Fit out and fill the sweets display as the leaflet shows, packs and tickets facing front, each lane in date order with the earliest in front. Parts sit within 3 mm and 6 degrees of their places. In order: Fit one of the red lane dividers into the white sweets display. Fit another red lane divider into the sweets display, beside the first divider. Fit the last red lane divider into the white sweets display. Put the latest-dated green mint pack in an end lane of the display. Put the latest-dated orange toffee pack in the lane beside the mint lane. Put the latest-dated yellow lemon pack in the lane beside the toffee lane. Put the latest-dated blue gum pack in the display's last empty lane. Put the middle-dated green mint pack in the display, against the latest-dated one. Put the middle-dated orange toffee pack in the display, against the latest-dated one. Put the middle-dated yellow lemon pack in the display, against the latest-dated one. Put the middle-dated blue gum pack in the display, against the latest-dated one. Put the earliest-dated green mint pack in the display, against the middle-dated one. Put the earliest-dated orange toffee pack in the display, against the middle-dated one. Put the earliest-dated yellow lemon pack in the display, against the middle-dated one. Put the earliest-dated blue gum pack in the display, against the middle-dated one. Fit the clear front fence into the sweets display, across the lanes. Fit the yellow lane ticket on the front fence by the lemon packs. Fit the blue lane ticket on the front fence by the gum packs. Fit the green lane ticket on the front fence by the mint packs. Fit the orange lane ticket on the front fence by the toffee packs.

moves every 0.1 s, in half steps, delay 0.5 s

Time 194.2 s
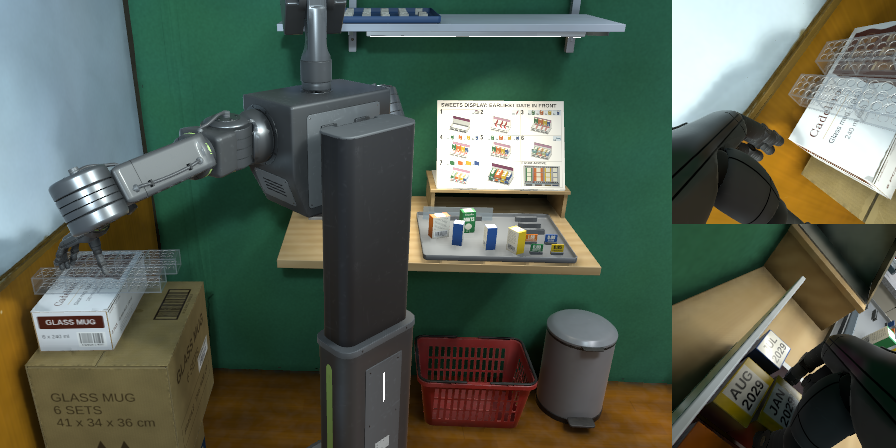C524 R518681740491600498600509503026t513513604i513564605m505538553r492536547l482535543e498614667 L362655549500600500592500460081t513510603i518411604m503410605r489410602l476412586e404586471

Rt500501500i500500501
Rt500499500i500501500
Rt500498500i500501500
Rt500498500i500502500
Rt500498500i500503500
Rt500498500
hold
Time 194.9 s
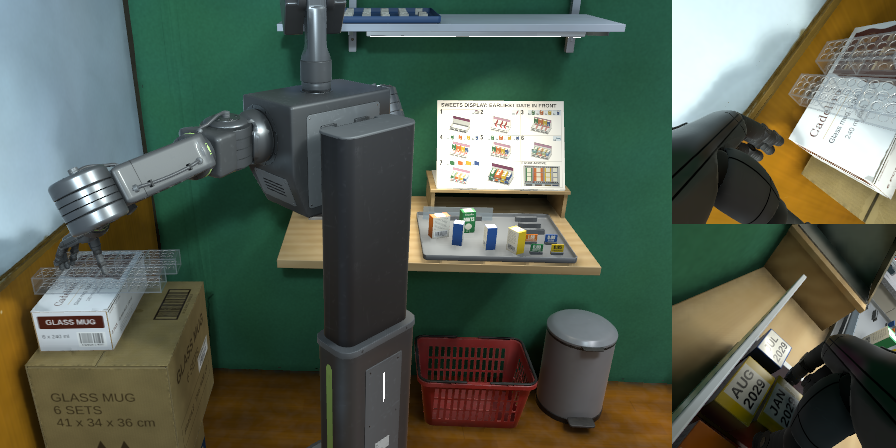C524 R518681740491600498600509503028t513511605i513565606m505538553r492536547l482535543e498614666 L362656549500600500592500460081t513510603i518411604m503410605r489410602l476412586e404586471

hold
hold
R501492498
R501478498
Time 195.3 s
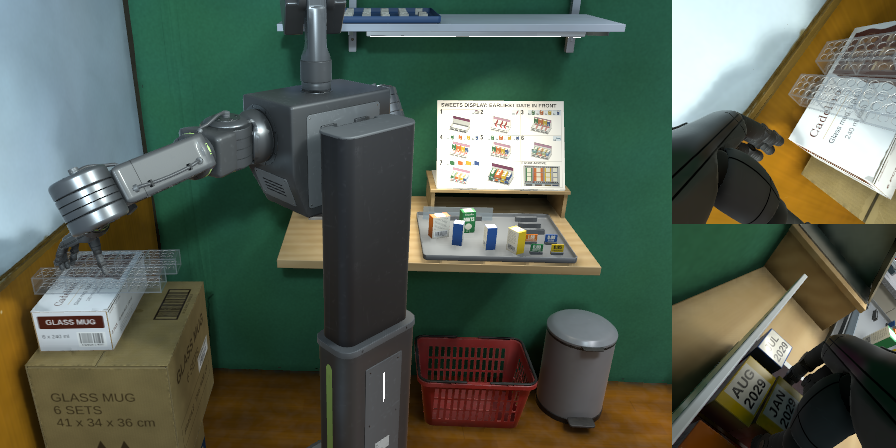C524 R518681740491600498600509503032t513509605i513568606m505538553r492536547l482535543e498615666 L362655549500600500592500460081t513510603i518411604m503410605r489410602l476412586e404586471

R506462492499496502500e463484490
R517452478497492501500e440476482
R543456454489482498500i500501500e429478469
R572472428480468494500t500501500m500499504r500498502l500499501e433492460
R597488406473456489500m500500505r500498505l500498505e443508455
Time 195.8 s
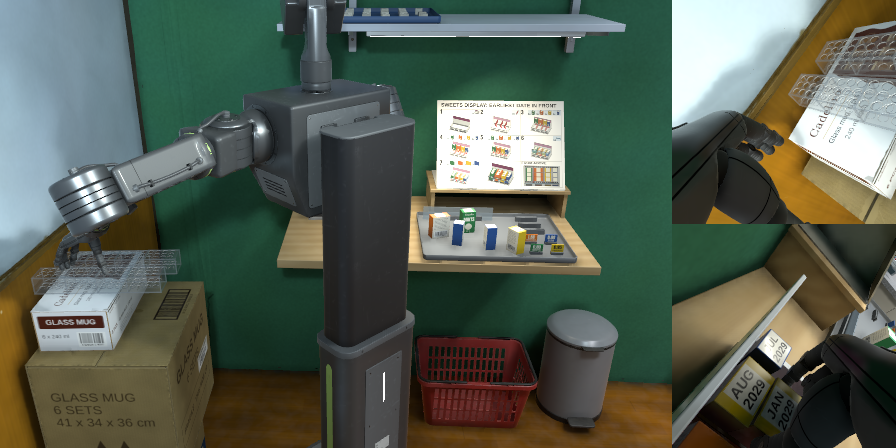C524 R518680740491600498600509503033t513508605i513568605m505538553r492536547l482535543e497614666 L362655549500600500592500460081t513510603i518411604m503410605r489410602l476412586e404586471

R612496397468448486500m500500505r500499504l500499504
R617500393468446483500m500500505r500500503
R619500394469444482500m500499504r500500502l501500501e471506471
R618500391471444478500m500499503l500500501e472476488
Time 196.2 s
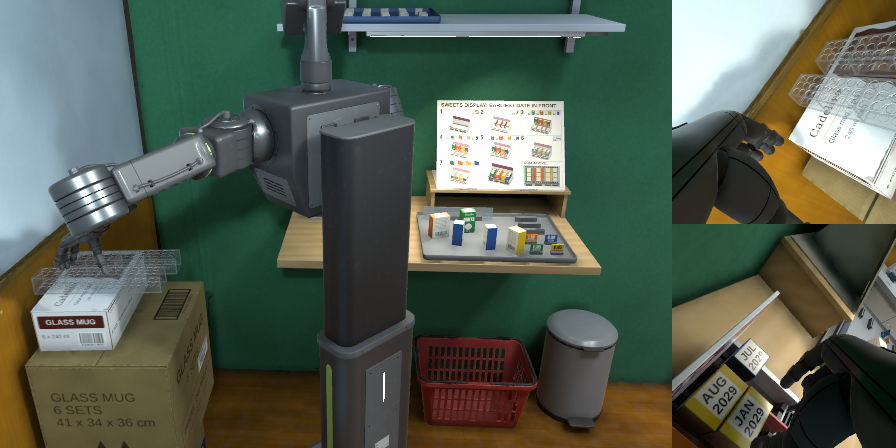C524 R521674736491599495599510509033t513508605i513569605m505538553r492536547l482535543e489612664 L362656549500600500592500460081t513510603i518411604m503410605r489410602l476412586e404586471

R618500391472444477500m500500502r500500502e476446508
R614502391473446475500l500500501e487422527
R608502396476448474500r500500503l501499503e506410545
R602504397478450476500e517436540
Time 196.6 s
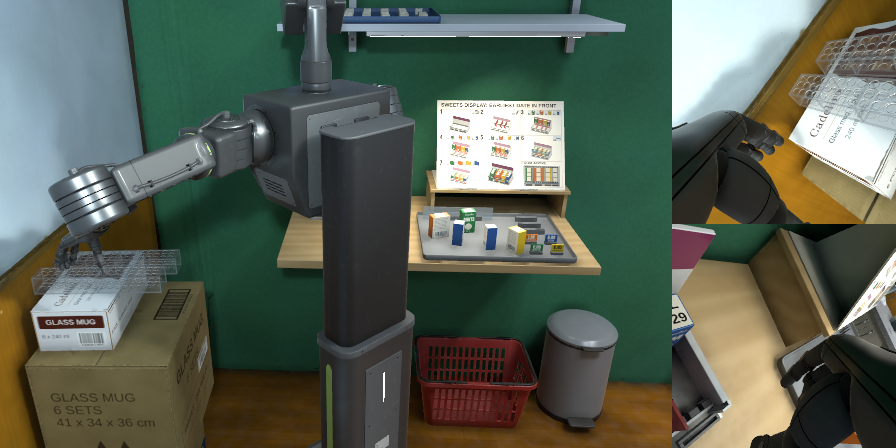C524 R538673720501598478593507535032t513509605i513569605m505537560r492534552l482533547e481613656 L362655549500600500592500460081t513510603i518411604m503410605r489410602l476412586e404586471

R603504393480452472500l500500501e511518502
R609502387479452469500e508600460
R612500387483448467500e513648430
R607502398487446469500e531652422
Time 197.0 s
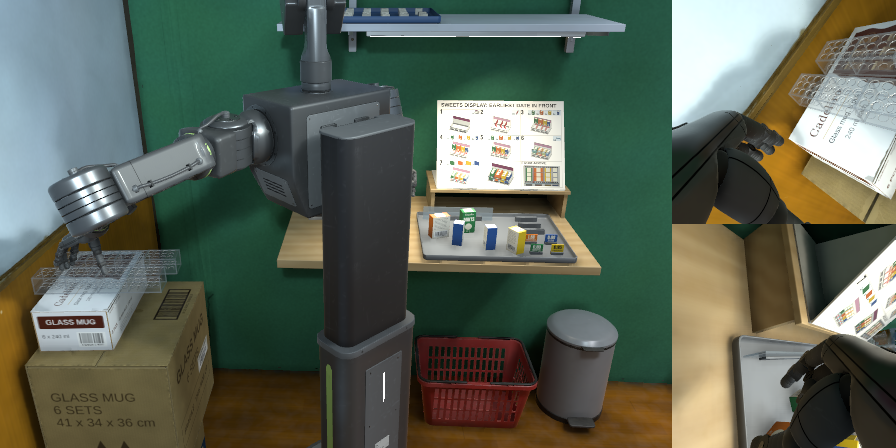C524 R560673700523592467576504565032t513509605i513569605m505537562r492534554l482533548e477603659 L362656549500600500592500460081t513510603i518411604m503410605r489410602l476412586e404586471

R588518419492454473500l500500501e538628429
R568530442496466481500e537594445
R539528466498480489500e526556465
R521518483e514528483
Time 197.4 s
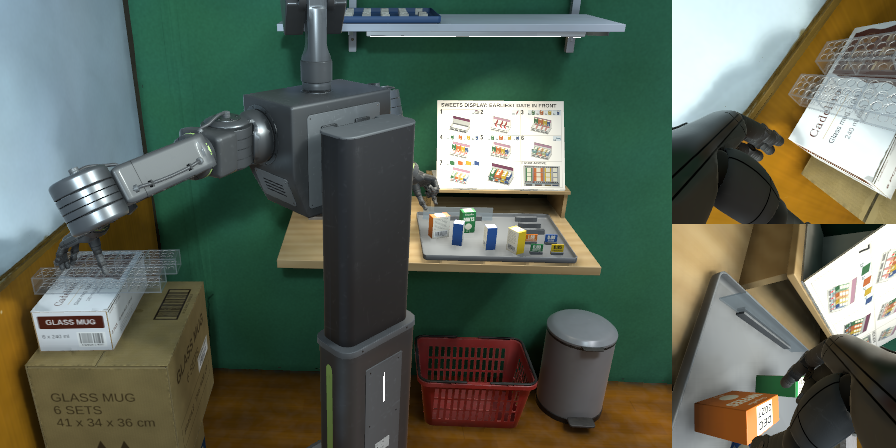C524 R577674682545583467556503583032t513509605i513569605m505537562r492534556l482533549e479612656 L362655549500600500592500460081t513510603i518411604m503410605r489410602l476412586e404586471

hold
hold
hold
hold
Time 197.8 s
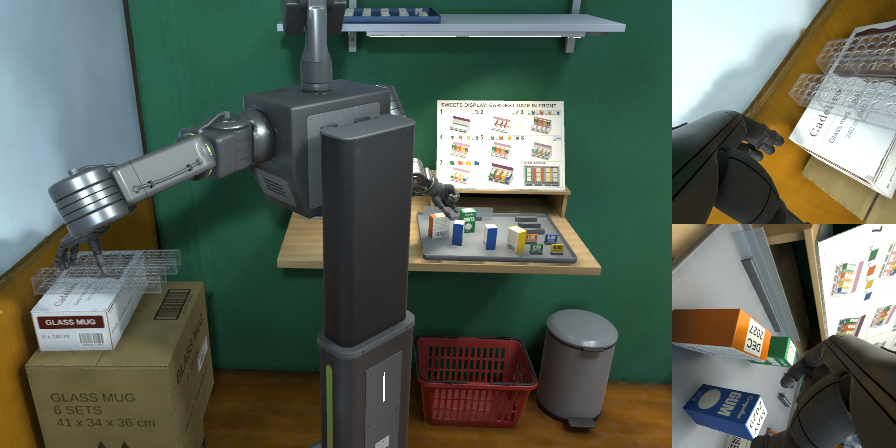C524 R589676672560575474538501592032t513509605i513569605m505537562r492534556l482533550e484628647 L362655549500600500592500460081t513510603i518411604m503410605r489410602l476412586e404586471

Rt500502500i500498500
R502500501t500507500i500493500m500500499r500500498l501500499e498492506
Rt500502500i500498500m499500500r499500500l501500500e499490509
Rt500508499i500493499m500500499r500500499l500500499
R503514499500498500500t500499500i500502500m500500501r500500501l500500501e502500501
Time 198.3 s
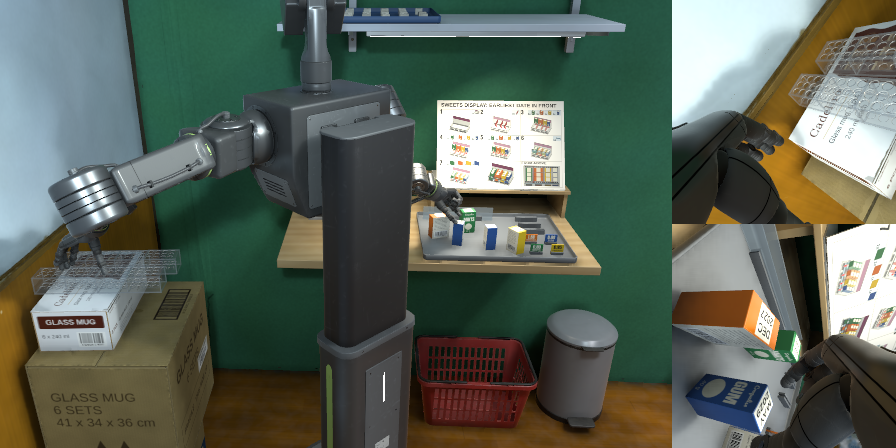C524 R590678671562574476536500593032t513509605i513569605m505537562r492534556l482533550e486631645 L362655549500600500592500460081t513510603i518411604m503410605r489410602l476412586e404586471

R504534498501496498500l500500501e505508496
R504538498l501500500e506510494
hold
R501512498l500500499
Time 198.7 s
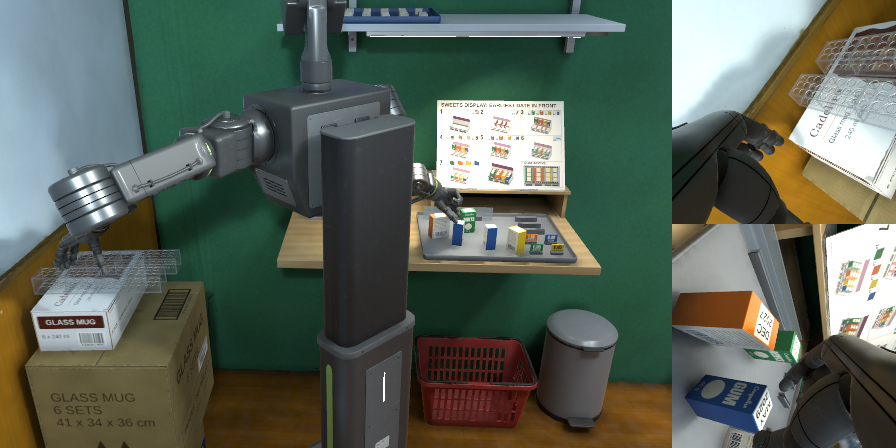C524 R590678671562575476536500593025t513513605i513565605m505537562r492534555l482533550e486630646 L362656549500600500592500460081t513510603i518411604m503410605r489410602l476412586e404586471

hold
hold
hold
Rt500504500i500496500
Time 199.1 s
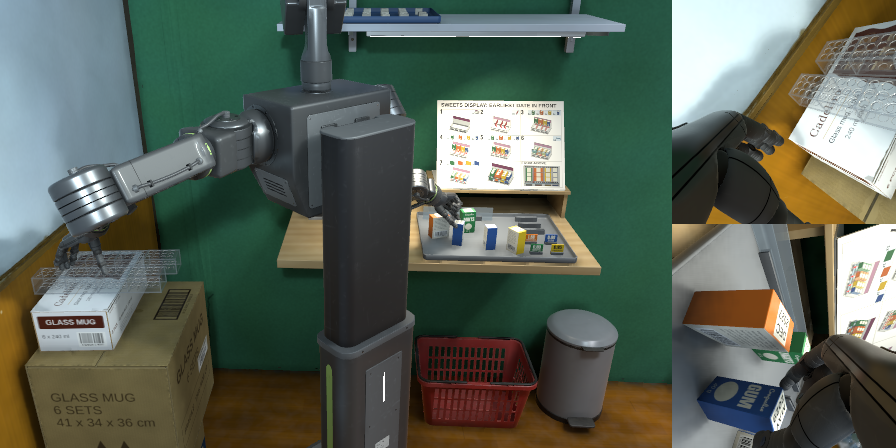C524 R590682671563574477534500594027t513512605i513567606m505537563r492534556l482533550e486631646 L362655549500600500592500460081t513510603i518411604m503410605r489410602l476412586e404586471

Rt500505500i500495500
Rt500505500i500495500e501494510
Rt500505500i500494500
Rt500505500i500494500
hold
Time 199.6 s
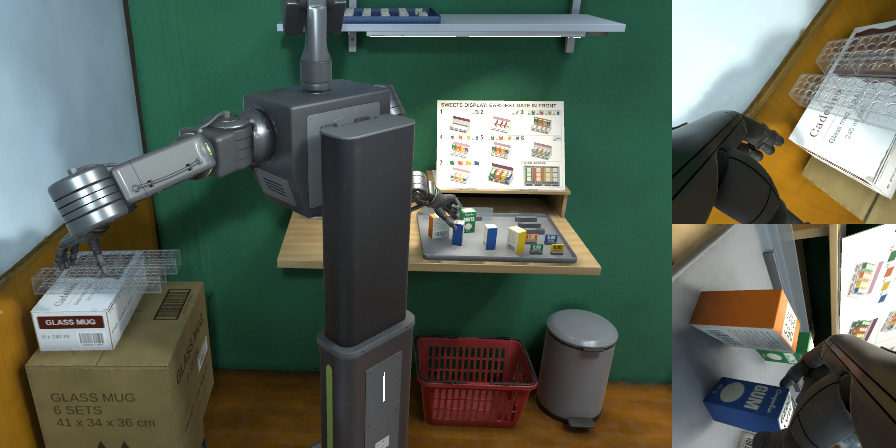C524 R590683671563574477534500594028t513512605i513567606m505537563r492534556l482533550e486631645 L362656549500600500592500460081t513510603i518411604m503410605r489410602l476412586e404586471

R503502499t500502499i500497499
Rt500506498i501492498m500500498r500500499l500500499
Rt501512497i502487496m500500497r500500497l500500498
R503500499t501513497i502487497l501500498
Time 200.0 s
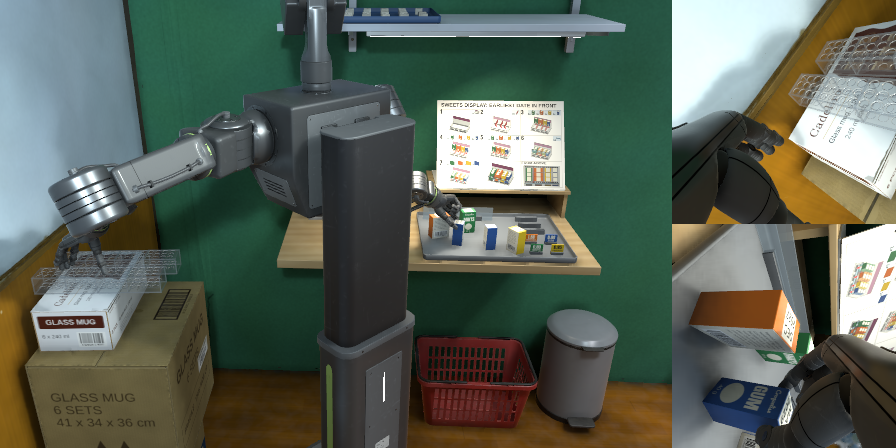C524 R590683671563574477534499594018t513518605i513560606m505537563r492534556l482533550e486631646 L362656549500600500592500460081t513510603i518411604m503410605r489410602l476412586e404586471

Rt501513497m500500497l501500498
Rm500500497r500500498l501501498
Rr500500498l500500498e501492510
Rm500500497r500500498l500500498
Re502486516
Ri501487496m500500498r500500498l500500498
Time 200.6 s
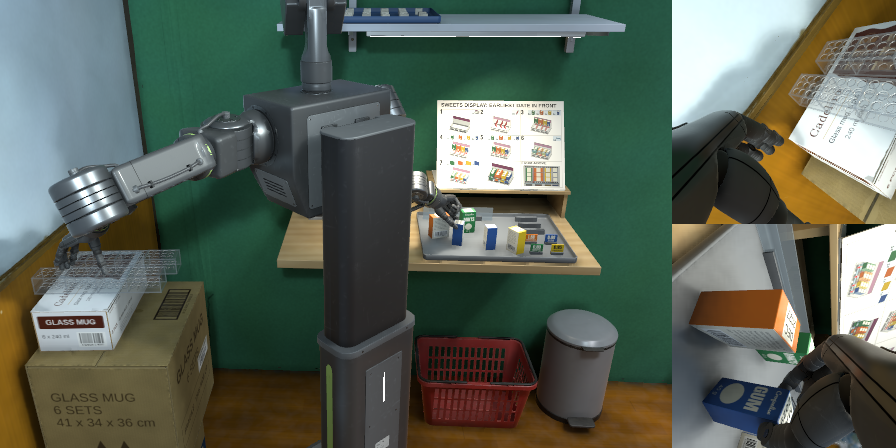C524 R590683671563574477534500594015t513520604i513557605m505537560r492534553l482533548e486631646 L362655549500600500592500460081t513510603i518411604m503410605r489410602l476412586e404586471

Rm500500498r500500498e502484518
hold
R503496499m500500498r500501498l500501499e503482521
R502480501e500470529
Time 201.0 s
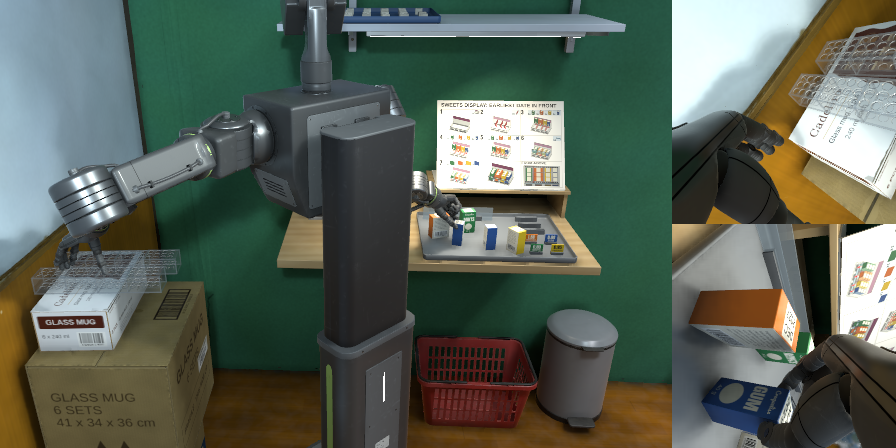C524 R590683671563574477534500594015t513520604i513557605m505537556r492534551l482533546e487630648 L362655549500600500592500460081t513510603i518411604m503410605r489410602l476412586e404586471

R502458501e498452542
R498430503e494430552
R492408509500498500500i502488497m500501499r499501499l500501499e487418549
R477396523498492496500e472412534
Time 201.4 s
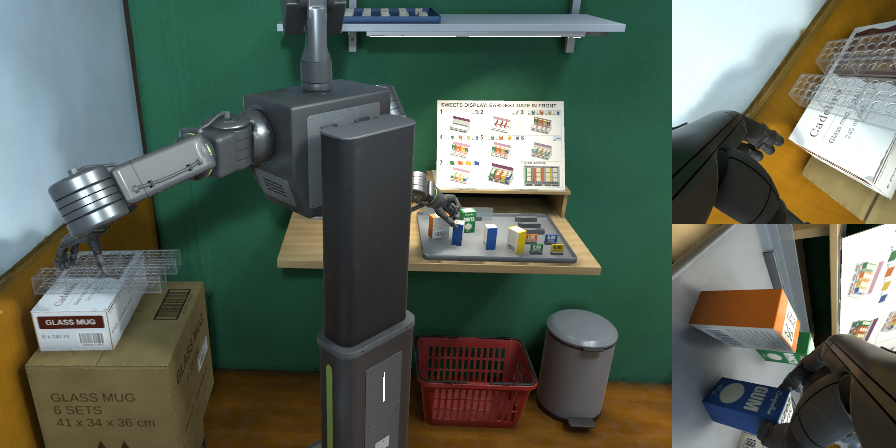C524 R590683671563574477534500594015t513520604i513557605m505537554r492533549l482533544e487628650 L362656549500600500592500460081t513510603i518411604m503410605r489410602l476412586e404586471

R463400538494480491500e459412518
R452422547488458478500e450448486
R444448552487438465500e445490456
R437472559488424456500e445528432
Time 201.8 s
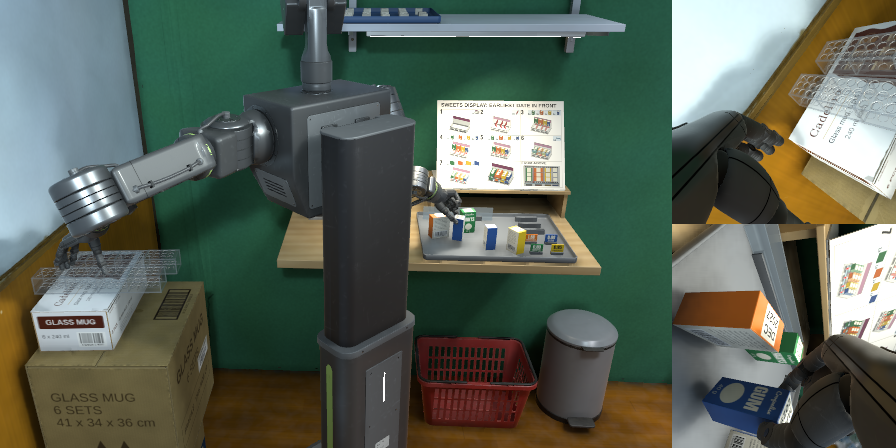C524 R590675671563574478534499594015t513520604i513557605m505537553r492534548l482534543e486618657 L362655549500600500592500460081t513510603i518411604m503410605r489410602l476412586e404586471

R428488565493420452500e452546420
R420498569500418450500e462552420
R415506570505416453500e476550431
R413506569508414462500e493544452
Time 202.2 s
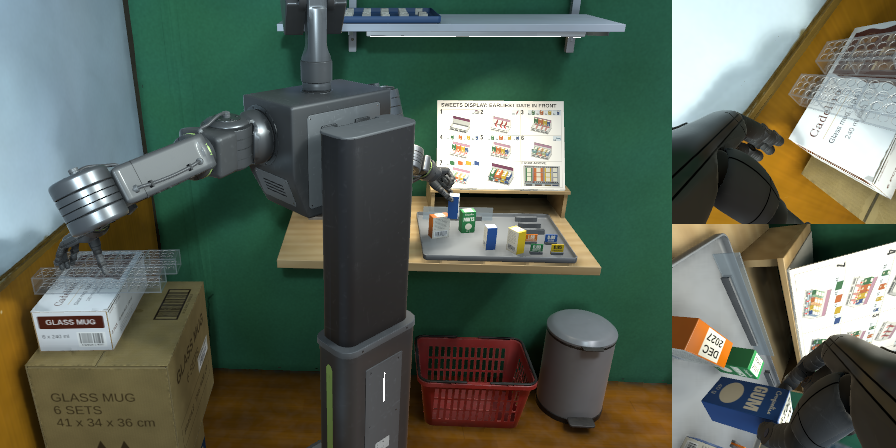C524 R584660678571569484520502598016t513520604i513557605m505538552r491535547l482535543e479608657 L362655549500600500592500460081t513510603i518411604m503410605r489410602l476412586e404586471

R412504567507414478500e508544469
R420502559501418498500e523524506
R428498550492424516500e534520525
R441496542484432523500e555588472
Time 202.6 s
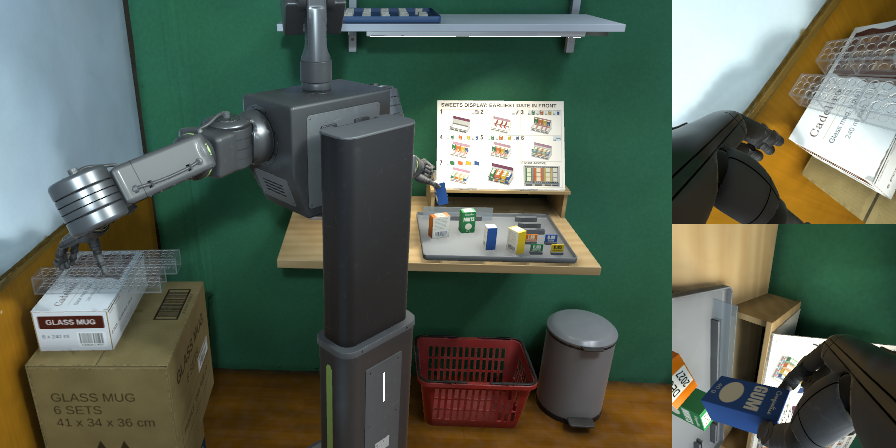C524 R572657690586547518476506597016t513520604i513557605m505538552r491535547l482535543e472615645 L362656549500600500592500460081t513510603i518411604m503410605r489410602l476412586e404586471

R450494536480440523500e599666395
R451498530479446520500e655704346
R446504524478448519500e706682346
R438508524474442521500e762638377
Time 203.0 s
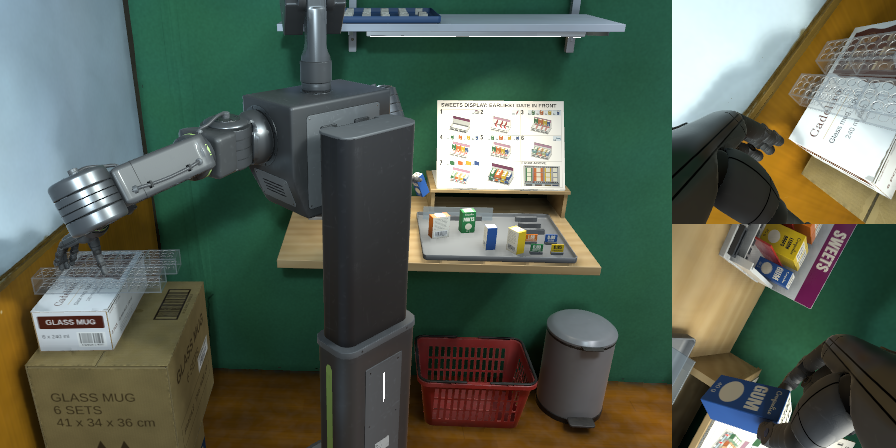C524 R559657701577536553440509580016t513520604i513557605m505538552r491535547l482535543e472619642 L362656549500600500592500460081t513510603i518411604m503410605r489410602l476412586e404586471

R431512531467430521500e816580427
R425526537459422521500e807522486
R427542540458426516500e740478537
R441556545466442511500e657460559
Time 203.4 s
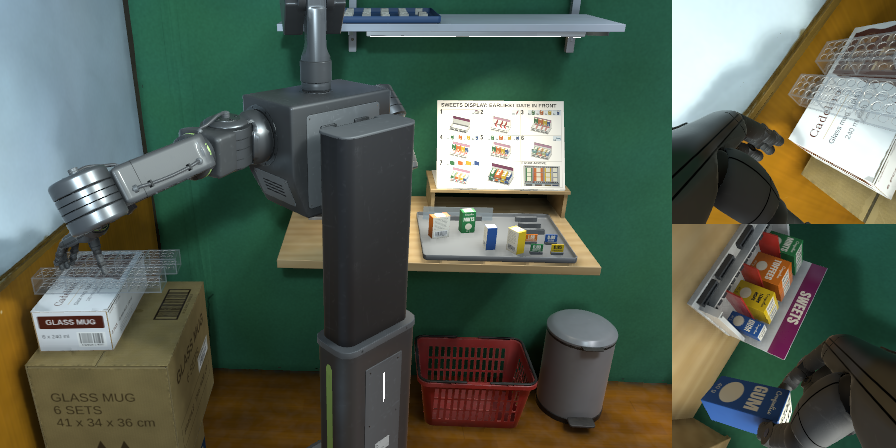C524 R550655709551548572416507554016t513520604i513557605m505538552r491535547l482535543e485639632 L362656549500600500592500460081t513510603i518411604m503410605r489410602l476412586e404586471

R458566549478466507500e597462553
R475562541e560472536
R491542525
R498522511499498502500
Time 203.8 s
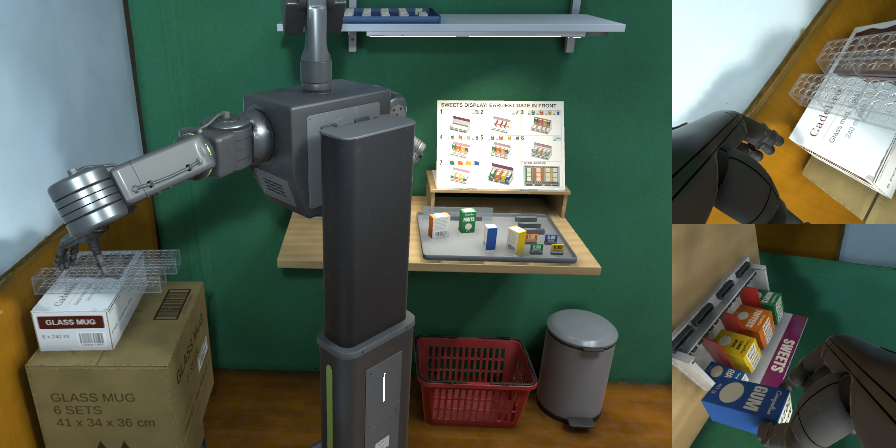C524 R538655715519563575402504522016t513520604i513557605m505538552r491535547l482535542e529656618 L362656549500600500592500460081t513510603i518411604m503410605r489410602l476412586e404586471

R503508502
hold
hold
R509504518503500514500e509492511
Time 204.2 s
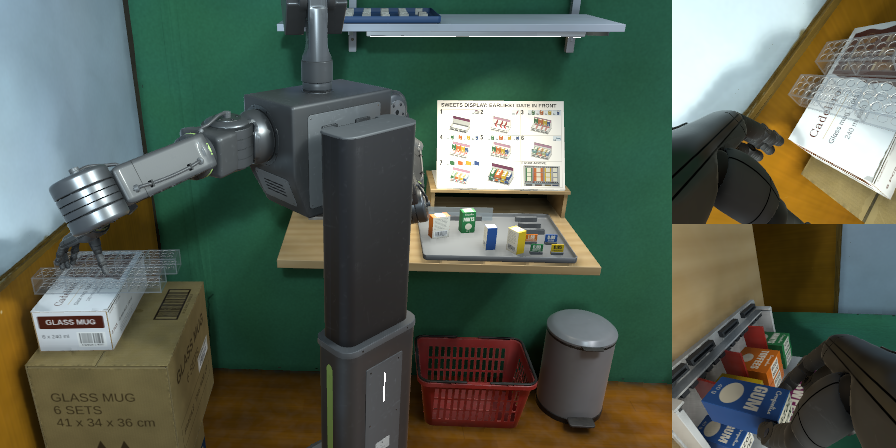C524 R529667724498574567400500496016t513520604i513557605m505538552r491535547l482535542e551650627 L362655549500600500592500460081t513510603i518411604m503410605r489410602l476412586e404586471

R515512539505500525500e514484526
R514522558e507480543
R510532564503502514500e495478554
R503544557
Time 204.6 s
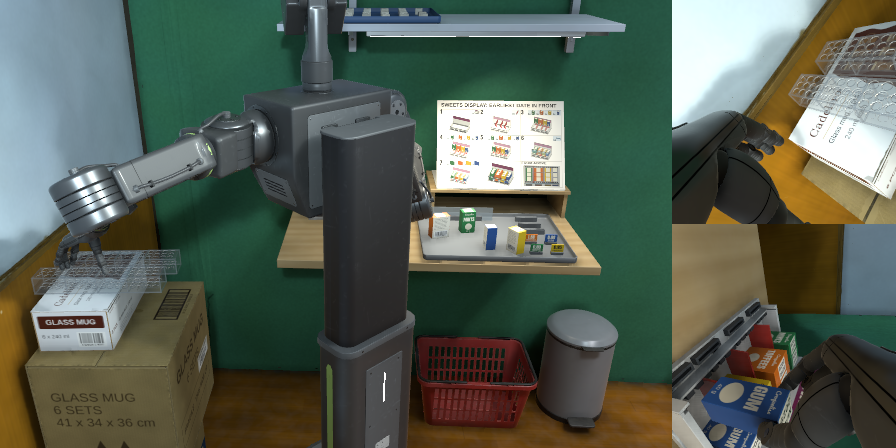C524 R529668724497574567400500496016t513520604i513557605m505538552r491535547l482535542e552650627 L362655549500600500592500460081t513510603i518411604m503410605r489410602l476412586e404586471

R500552543
R496550524501500498500
R498538511501500496500
R499522502
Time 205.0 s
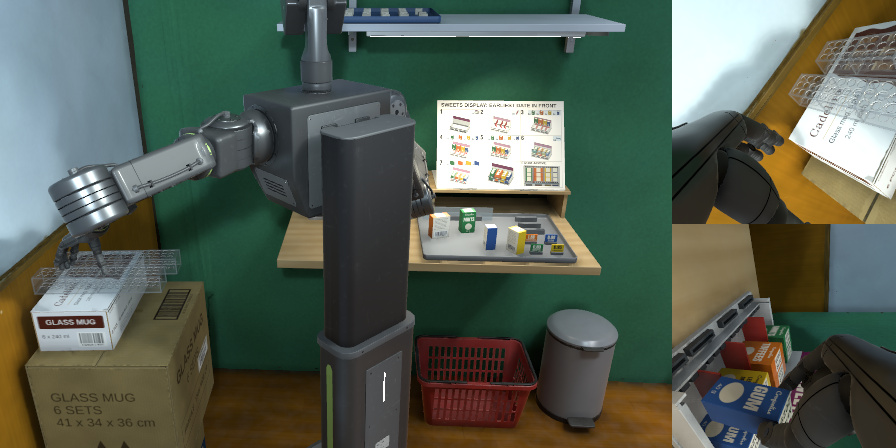C524 R530671731489572568401490495016t513520604i513557605m505538552r491535547l482535543e553647633 L362655549500600500592500460081t513510603i518411604m503410605r489410602l476412586e404586471

R500510500
hold
hold
hold
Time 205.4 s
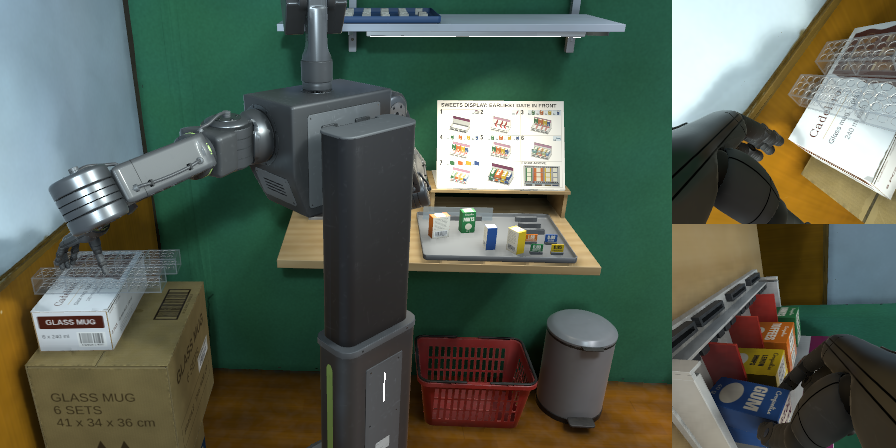C524 R530679738489572568401488495016t513520604i513557605m505538552r491535547l482535542e550645638 L362655549500600500592500460081t513510603i518411604m503410605r489410602l476412586e404586471

hold
hold
R501498498
hold
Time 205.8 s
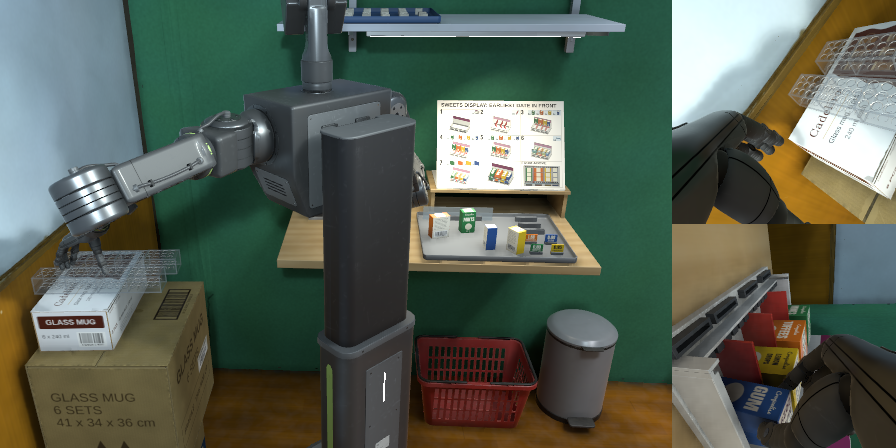C524 R530681738490572568401490496015t513520604i513557605m505538552r491535547l482535542e550645639 L362655549500600500592500460081t513510603i518411604m503410605r489410602l476412586e404586471

hold
Rt501510498i501491498r500501500
Rt500503499i500497499
Rt500499500i500501500r500499500
Rt500499500i500501500r500499500
Rt500498500i500502500
Rt500498500i500502500
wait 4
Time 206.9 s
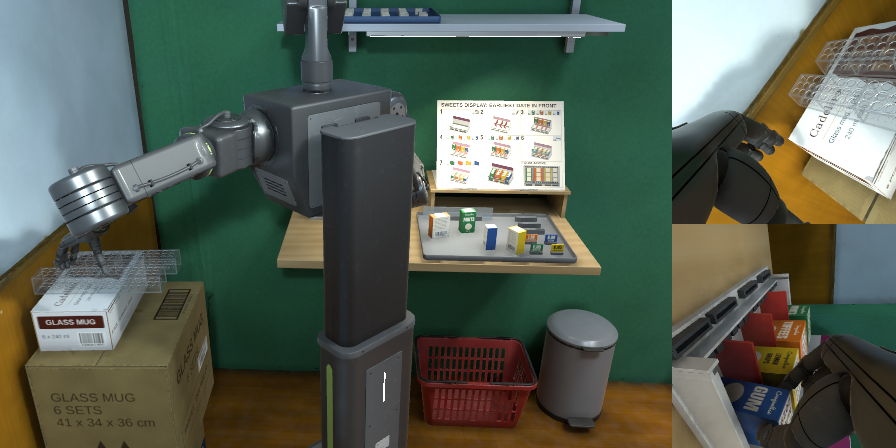C524 R530681738490572568401490496018t513518604i513559605m505538552r492535547l482535542e550645639 L362655549500600500592500460081t513510603i518411604m503410605r489410602l476412586e404586471

R501498498
R501486498
R503470495
R512456482503502495500
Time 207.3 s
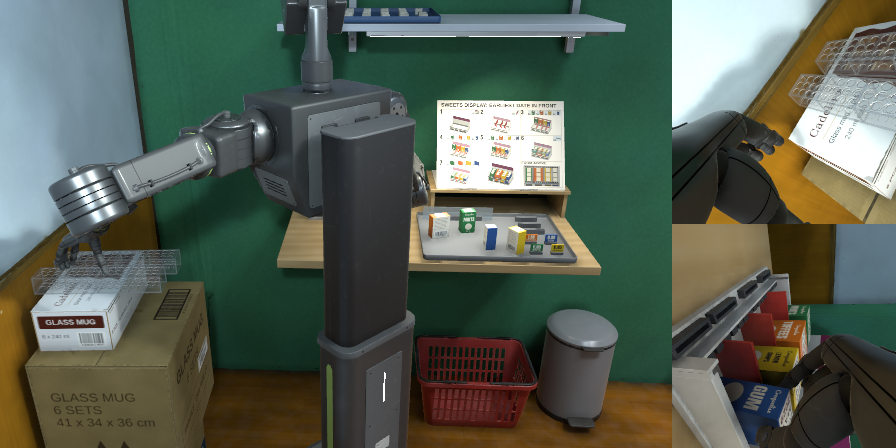C524 R530681738490572568401490496021t513516604i513561605m505538552r492535547l482535542e550645639 L362655549500600500592500460081t513510603i518411604m503410605r489410602l476412586e404586471

R529452464507502493500
R555466436514506483500i500501500m500499504r500500502l500499503
R583482411519508474500m500498506r500499505
R602494397524510471500m500499507r500500504l500498505e542522372
R614500394527508467500i500501500m500500505r500500503l500499502e536516367
R624502397524508471500m500500504r500500502l500500501e533504375
